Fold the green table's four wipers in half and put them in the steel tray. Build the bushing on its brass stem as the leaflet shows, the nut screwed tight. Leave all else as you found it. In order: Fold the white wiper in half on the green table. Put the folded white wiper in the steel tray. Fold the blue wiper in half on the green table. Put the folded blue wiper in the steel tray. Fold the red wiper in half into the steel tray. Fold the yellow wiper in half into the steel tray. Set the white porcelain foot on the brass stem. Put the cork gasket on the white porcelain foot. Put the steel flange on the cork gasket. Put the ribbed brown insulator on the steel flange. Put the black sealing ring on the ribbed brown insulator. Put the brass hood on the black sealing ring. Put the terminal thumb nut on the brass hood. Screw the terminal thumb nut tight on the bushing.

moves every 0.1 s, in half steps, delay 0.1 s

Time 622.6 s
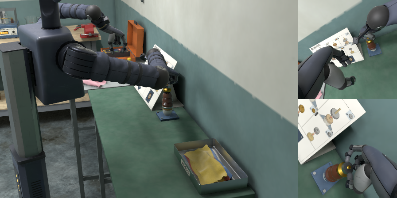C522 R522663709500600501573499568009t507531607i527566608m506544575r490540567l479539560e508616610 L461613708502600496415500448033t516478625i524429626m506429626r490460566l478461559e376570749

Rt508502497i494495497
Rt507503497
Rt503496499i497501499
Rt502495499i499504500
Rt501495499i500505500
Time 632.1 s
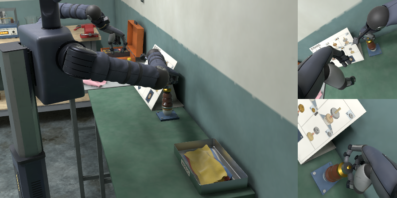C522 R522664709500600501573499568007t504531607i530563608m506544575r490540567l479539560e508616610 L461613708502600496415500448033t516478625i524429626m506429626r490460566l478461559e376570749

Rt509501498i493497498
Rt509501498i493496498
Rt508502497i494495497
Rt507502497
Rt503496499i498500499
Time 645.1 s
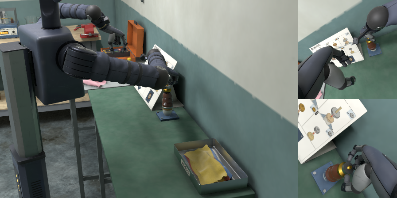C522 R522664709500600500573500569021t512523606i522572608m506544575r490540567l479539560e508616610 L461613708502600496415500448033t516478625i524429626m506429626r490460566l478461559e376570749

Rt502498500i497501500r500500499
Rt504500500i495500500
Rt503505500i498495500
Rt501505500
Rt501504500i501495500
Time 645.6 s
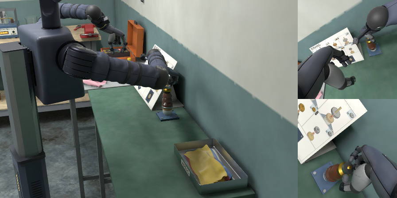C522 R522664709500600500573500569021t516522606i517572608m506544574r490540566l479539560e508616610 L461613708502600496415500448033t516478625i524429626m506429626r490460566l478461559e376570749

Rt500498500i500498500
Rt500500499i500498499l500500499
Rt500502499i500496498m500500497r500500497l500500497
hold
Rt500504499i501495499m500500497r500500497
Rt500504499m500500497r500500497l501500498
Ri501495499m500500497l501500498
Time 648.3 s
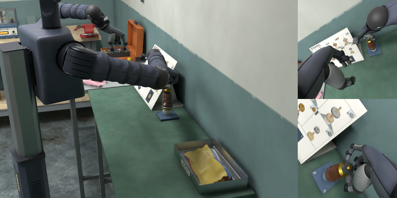C522 R522664709500600500573500569017t505524606i530569608m506544567r490541561l479541555e508616610 L461613708502600496415500448033t516478625i524429626m506429626r490460566l478461559e376570749

Rt505509499i496491498m500500501
Rt507507499i496493498
Rm500500501
Rt505503499i496497498
Rt506503499i495497498r500499501
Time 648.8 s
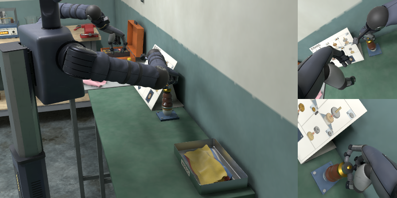C522 R522664709500600500573500569009t505530607i529563608m506544568r490541562l478541556e508616610 L461613708502600496415500448033t516478625i524429626m506429626r490460566l478461559e376570749

Rt507502498i494497498l500500501
Rt509502498i494496498
Rt510502498i494496498
Rt511502498i494495498
Rt511502498
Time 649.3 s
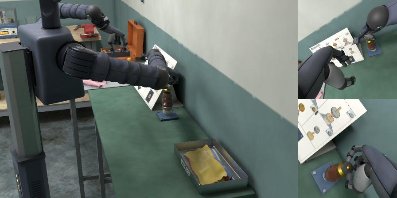C522 R522664708500600500573500569011t508530607i523567609m506544569r490540563l478541556e508616610 L461613708502600496415500448033t516478625i524429626m506429626r490460566l478461559e376570749

Rt508496499i497500499
Rt506495500i499504500
Rt504495500i500506500m500500501
Rt500497500i502504500
Rt494499500i507502500
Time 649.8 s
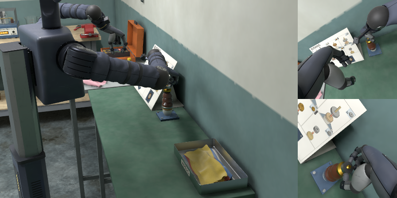C522 R522664709500600500573500569018t517524607i518570608m506544569r490540563l478541557e508616610 L461613708502600496415500448033t516478625i524429626m506429626r490460566l478461559e376570749

Rt488501500i511498500
Rt486503500i512496500
Rt491504500i508495500
Rt498506499i502494499
Rt503508499i497492498
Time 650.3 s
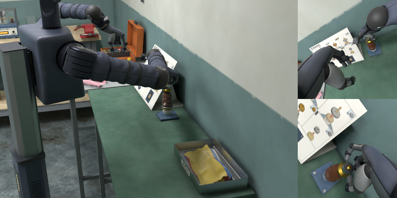C522 R522664709500600500573500569016t503525606i531568608m506544570r490540563l478541557e508616610 L461613708502600496415500448033t516478625i524429626m506429626r490460566l478461559e376570749

Rt505508499i495491498
Rt505505499i496495498
Rt505504499
Rt506503499i496497498
Rt507503498i495497498
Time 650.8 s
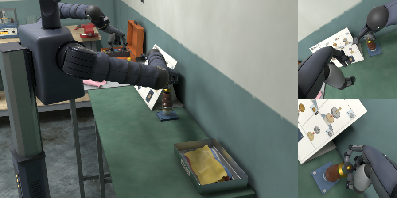C522 R522664709500600500573500569009t505530606i529563608m506544570r490540563l478541557e508616610 L461613708502600496415500448033t516478625i524429626m506429626r490460566l478461559e376570749

Rt509502498i494497498
Rt510502498i494496498
Rt510502498i494495498
Rt510502498i494494498
Rt510502498
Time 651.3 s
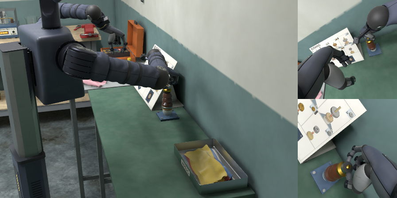C522 R522664708500600500573500569011t509530607i522568608m506544570r490540563l478541557e508616610 L461613708502600496415500448033t516478625i524429626m506429626r490460566l478461559e376570749

Rt506496500i498502500
Rt505494500i500506500
Rt503495500
R495498503t497497500i505503500
R500498500t490500500i509500500
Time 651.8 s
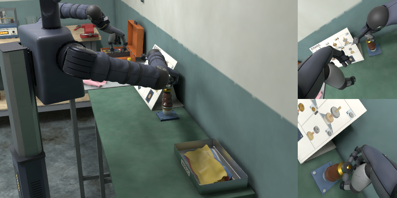C522 R522664709500600500573500569019t517523607i518571608m506544570r490540563l478541557e508616610 L461613708502600496415500448033t516478625i524429626m506429626r490460566l478461559e376570749

Rt486502500i512497500
Rt489504500i510495500
Rt495505499i504494499
Rt502508499i499492499
Rt505509499i496492498
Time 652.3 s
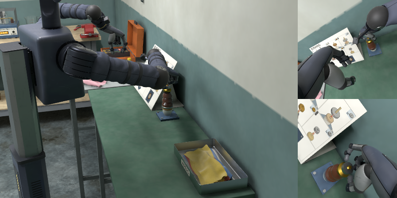C522 R522664709500600500573500569015t503526607i531567608m506544570r490540563l478541557e508616610 L461613708502600496415500448033t516478625i524429626m506429626r490460566l478461559e376570749

Rt506506499i496494498
hold
Rt506503499i496497498
Rt506503499i495497498
Rt508502498i494497498
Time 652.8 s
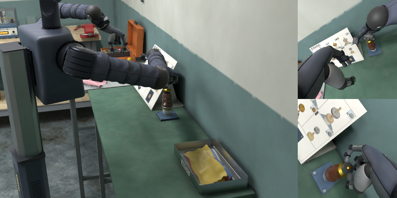C522 R522664709500600500573500569009t505530606i528564608m506544570r490540563l478541557e508616610 L461613708502600496415500448033t516478625i524429626m506429626r490460566l478461559e376570749

Rt509502498i494496498
Rt510502498i494496498
Rt511502498i495495498
Ri496494498
Rt507496499i497500499
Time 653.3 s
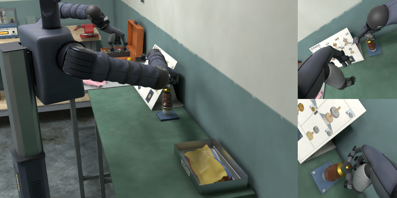C522 R523664708500600500573500569012t510529607i520568608m506544570r490540563l478541557e508616610 L461613708502600496414500448033t516478625i524429626m506429626r490460566l478461559e376570749

Rt505495500i499504500
Rt504495500i500506500
R495498503t499497500i503504500
Rt493499500i508501500
Rt488502500i512498500
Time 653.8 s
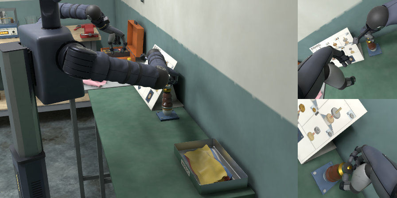C522 R522664709500600500573500569020t517523606i518572608m506544570r490540563l478541557e508616610 L461613708502600495415500448033t516478625i524429626m506429626r490460566l478461559e376570749

Rt487503500i512496500
Rt492504500i506495500
Rt498506499i500493499
Rt504508499i496492498
Rt505509499i496492498
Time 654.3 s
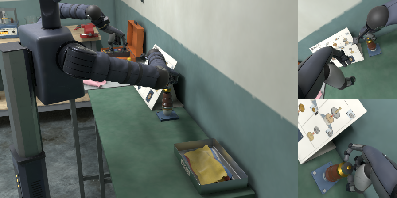C522 R522664709500600500573500569013t503527606i531566608m506544570r490540563l478541557e508616610 L461613708502600496415500448033t516478625i524429626m506429626r490460566l478461559e376570749

Rt506505499i497495498
Ri496496498
R500500500t506503499i495497498
Rt507503499i494497498
Rt509502498i494497498
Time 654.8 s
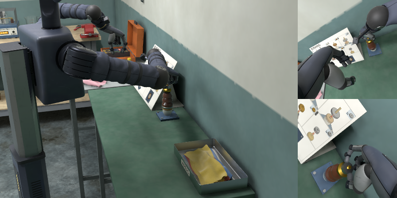C522 R522664709500600500573500569009t506531607i528565608m506544570r490540563l478541557e508616610 L461613708502600496415500448033t516478625i524429626m506429626r490460566l478461559e376570749

Rt510502498i494496498
Rt510502498i494495498
Rt510502497
Rt509503498
Rt506496500i499503500
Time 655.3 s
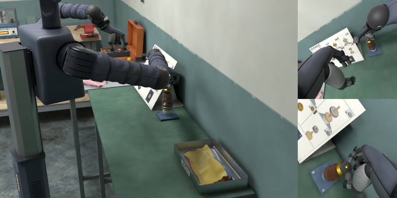C522 R523664708500600500573500568012t512529607i519567608m506544570r490540563l478541557e508616610 L461613708502600496414500448033t516478625i524429626m506429626r490460566l478461559e376570749

Rt504494500i499506500
Rt502495500i501506500
R495498503t495498500i505503500
R500498500t489501500i510499500
Rt486503500i512496500
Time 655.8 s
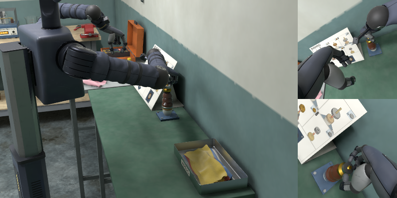C522 R522664709500600500573500569020t516523607i519572608m506544570r490540563l478541557e508616610 L461613708502600495415500448033t516478625i524429626m506429626r490460566l478461559e376570749

Rt490504500i509495500
Rt497505499i504494499
R500500500t503507499i498492498
Rt505508499i495491498
Rt505506499i496494498
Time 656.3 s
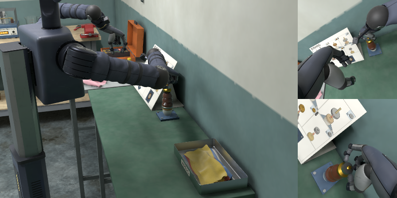C522 R522664709500600500573500569011t503529606i531565607m506544570r490540563l478541557e508616610 L461613708502600496415500448033t516478625i524429626m506429626r490460566l478461559e376570749

Rt505504499
Rt506503499i497496498
Rt506503499i495497498
Rt507502498i494497498
Rt509502498i494497498
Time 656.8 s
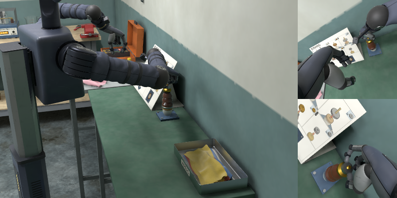C522 R522663709500600500573500569009t506531607i528565608m506544570r490540563l478541557e508616610 L461613708502600496415500448033t516478625i524429626m506429626r490460566l478461559e376570749

Rt509502498i494496498
Rt510502498
Ri496494497
Rt506496499i498500499
Rt504494500i499504500
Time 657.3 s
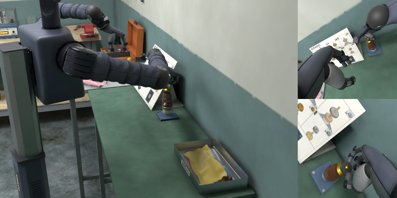C522 R523664708500600500573500569012t511529606i520568608m506544570r490540563l478541557e508616610 L461613708502600496414500448033t516478625i524429626m506429626r490460566l478461559e376570749

Ri501505500
Rt498497500i504503500
Rt493500500i508500500
Rt489502500i511497500
Rt489503500i509496500
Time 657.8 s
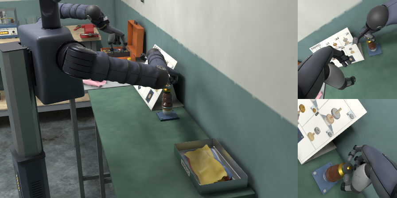C522 R522664709500600500573500569020t512523606i523572608m506544570r490540563l478541557e508616610 L461613708502600495415500448033t516478625i524429626m506429626r490460566l478461559e376570749

Rt494504500i504495500
Rt500507500i499493499
Rt505509499i496492498
Rt506507499i496493498
hold
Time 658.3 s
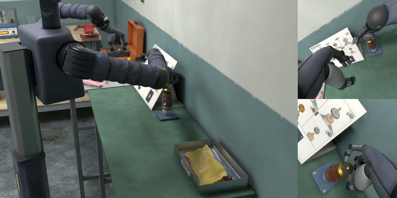C522 R522664709500600500573500569009t504530606i530564607m506544570r490540563l478541557e508616610 L461613708502600496415500448033t516478625i524429626m506429626r490460566l478461559e376570749

Rt505504499
Ri497496498
Rt505503498i496496498
hold
Rt506503498i496496498
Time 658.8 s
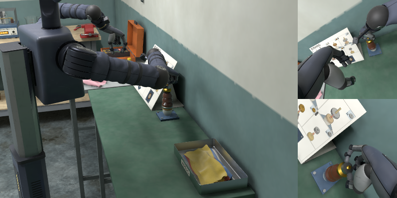C522 R522664709500600500573500569009t506531607i528564608m506544570r490540563l478541557e508616610 L461613708502600496415500448033t516478625i524429626m506429626r490460566l478461559e376570749

Rt506502498i496496498
hold
Rt505503498
Rt503499499i499498498
Rt502496499i501502499
Rt501494500i502505500
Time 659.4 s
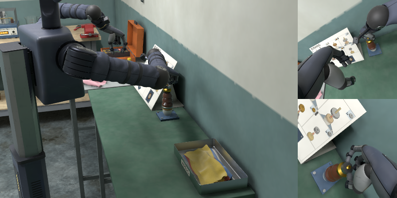C522 R522664709500600500573500569010t507530607i525566608m506544570r490540563l478541557e508616610 L461613708502600496415500448033t516478625i524429626m506429626r490460566l478461559e376570749

Rt502495500i500505500
Rt504496500i496504500
Rt507498500i493502500
Rt508499500i493501500
Rt499500500i501500500
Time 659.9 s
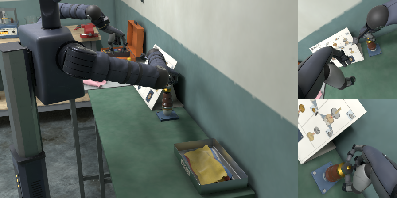C522 R522664709500600500573500569020t512523606i523572608m506544570r490540563l478541557e508616610 L461613708502600496415500448033t516478625i524429626m506429626r490460566l478461559e376570749

Rt501499500i498501500m500500503r500500502l500499501
Rt501498500i497501500m500499505r500501503l500500502
Rt504501500i496498500l501499503
Rt502505500i498495500m500500502
Rt501505500r500500501
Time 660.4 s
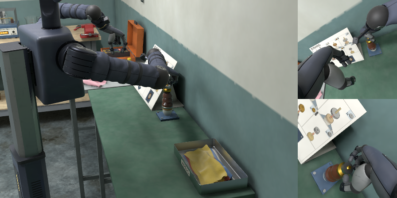C522 R522664709500600500573500569021t516522606i517572608m506543574r490540565l478540558e508616610 L461613708502600496415500448033t516478625i524429626m506429626r490460566l478461559e376570749

Ri500495500
Rt500503499i501495498m500500499l500500499
Rt501513495i503486493m500500497r500500497l500500498
Rt502521491i504479488l500500497
Rt502522490i504479488m500500497
Rt502524489i503477487m500500497r500500497l501500498
